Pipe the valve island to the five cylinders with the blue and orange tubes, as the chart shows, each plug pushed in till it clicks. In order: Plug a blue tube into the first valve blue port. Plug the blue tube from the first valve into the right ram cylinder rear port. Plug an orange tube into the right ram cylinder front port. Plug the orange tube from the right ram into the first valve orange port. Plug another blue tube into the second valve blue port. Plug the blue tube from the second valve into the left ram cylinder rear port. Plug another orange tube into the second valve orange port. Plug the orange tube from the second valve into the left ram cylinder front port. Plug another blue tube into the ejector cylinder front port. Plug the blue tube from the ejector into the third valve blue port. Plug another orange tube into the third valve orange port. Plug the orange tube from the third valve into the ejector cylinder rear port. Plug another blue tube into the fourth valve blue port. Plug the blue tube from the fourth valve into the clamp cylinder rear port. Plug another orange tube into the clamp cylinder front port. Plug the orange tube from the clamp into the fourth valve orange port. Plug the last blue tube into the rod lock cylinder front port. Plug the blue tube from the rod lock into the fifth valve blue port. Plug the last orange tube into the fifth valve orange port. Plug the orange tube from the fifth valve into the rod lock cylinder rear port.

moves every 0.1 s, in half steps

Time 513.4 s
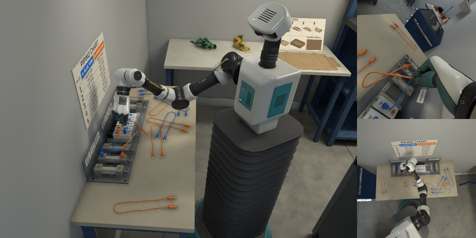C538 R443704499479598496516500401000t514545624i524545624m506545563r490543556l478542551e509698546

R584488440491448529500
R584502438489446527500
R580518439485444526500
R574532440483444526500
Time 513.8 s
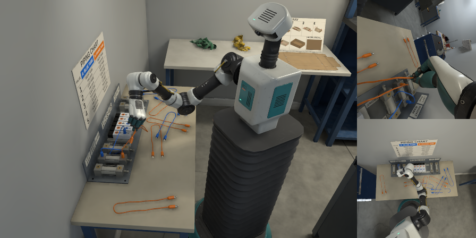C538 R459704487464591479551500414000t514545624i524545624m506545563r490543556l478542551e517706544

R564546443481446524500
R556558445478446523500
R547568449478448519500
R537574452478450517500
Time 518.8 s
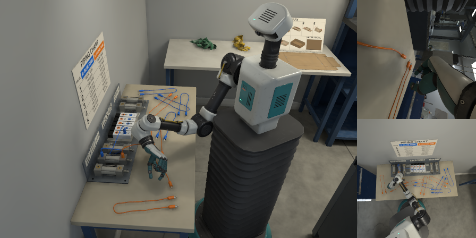C538 R483734445485562423598499480013t515527625i515567625m506543574r490540566l479539560e536716514

B499499501
B496494505
B491488510
B486482514
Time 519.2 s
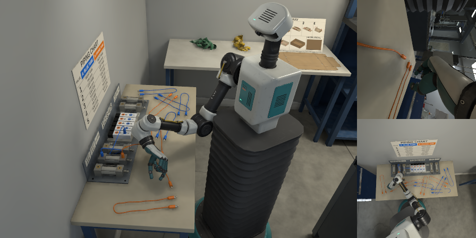C538 R484734445486563423598499481013t515527625i515567625m506543574r490540566l479539560e537716516

B482477518
B478472523
B475467527
B473465528
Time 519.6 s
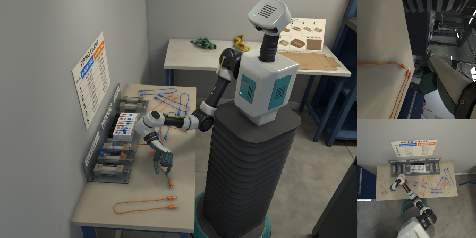C538 R490734453491563423599499488013t515527625i515567625m506543574r490540566l479539560e538716527

B472463529
B472462530
B472463530
B473465529
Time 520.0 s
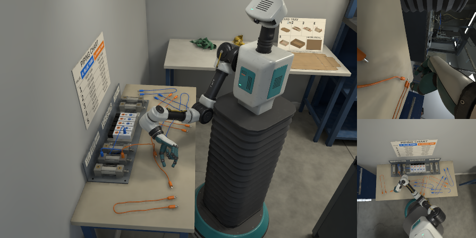C538 R497734464498562422600499497013t515527625i515567625m506543574r490540566l479539560e539716541

B476467527
B479471523
B481476520
B485481516
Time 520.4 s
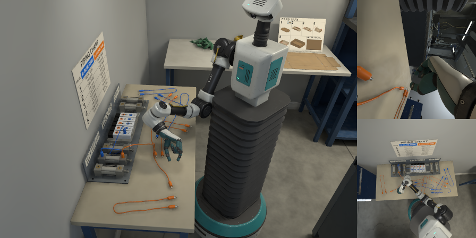C538 R503734473503562422600499504013t515527625i515567625m506543574r490540566l479539560e538716552

B490487511
B495493505
hold
hold
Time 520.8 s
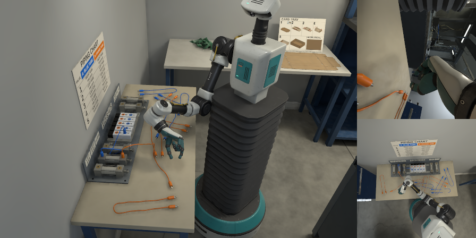C538 R504733476505562422600499506013t515527625i515567625m506543574r490540566l479539560e538716555

hold
hold
hold
hold
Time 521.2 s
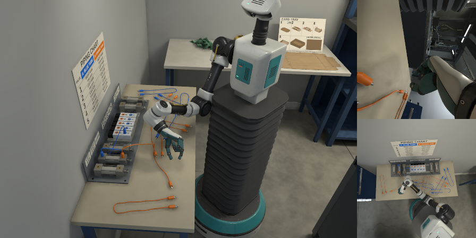C538 R504734475505563422600499506013t515527625i515567625m506543574r490540566l479539560e538716556

hold
hold
hold
hold
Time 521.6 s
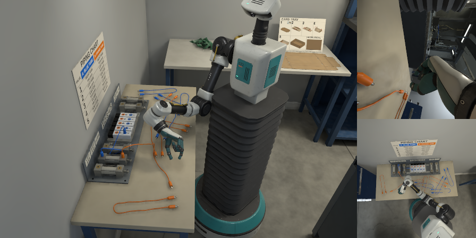C538 R504734475505563422600499506013t515527625i515567625m506543574r490540566l479539560e538716556

R502496498
R496496486498498500500
R491498469498494500500
R481498440498492500500
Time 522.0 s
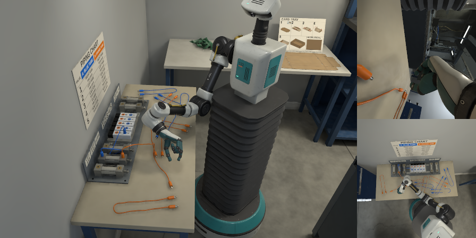C538 R502734471507562422600499508013t515527625i515567625m506543574r490540566l479539560e536714553

R473498417496490502500
R476512414496492502500
R486528429
R497532454500498500500
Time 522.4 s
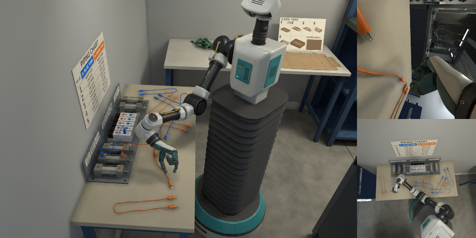C538 R498738455511560421599500513013t515527625i515567625m506543574r490540566l479539560e529703540

R501522476
R503512492
hold
hold
hold
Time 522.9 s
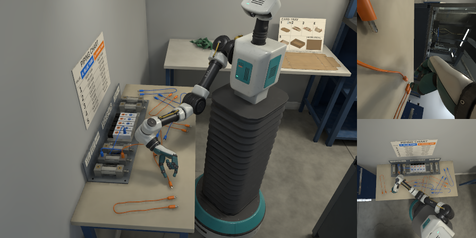C538 R498740454511560421599500513013t515527625i515567625m506543574r490540566l479539560e527700537

R503506492
R502516484500498502500
R502524482
R502526484
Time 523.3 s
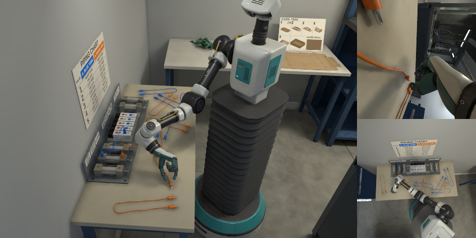C538 R498743451511560421599500514013t515527625i515567625m506543574r490540566l479539560e526696535

R501524490
R501520494
R502516500500500500500
R502512502
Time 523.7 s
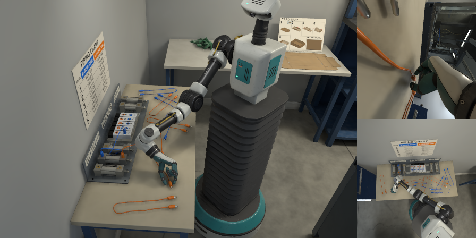C538 R498748450511560421599500514013t515527625i515567625m506543574r490540566l479539560e523692533

R502506502
hold
Rt501499500
Rt501505500i501495500
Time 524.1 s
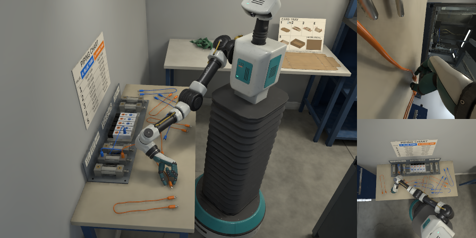C538 R498749450511560421599500515013t514527624i515567625m506543574r490540566l479539560e522691532

hold
Rt501505500i501494500
Rt501505500i501493500
Rt501505500i501492500
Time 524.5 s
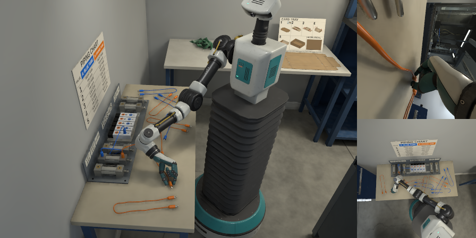C538 R498749450512560421599500515007t514532625i515565626m506543574r490540566l479539560e522691532

Rt500505500i501491499
Rt500505500i501489499
Rt500501499i501492498
Rt502510496i503484494m500500499r500500499l500500499
